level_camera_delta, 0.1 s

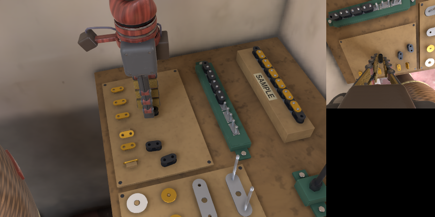R -56 471 408, 1 100 0, 6 0 -100, 14. Base. Camera 1281, -4 76 65, 100 6 0

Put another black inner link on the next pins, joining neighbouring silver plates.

R514486500500480500496
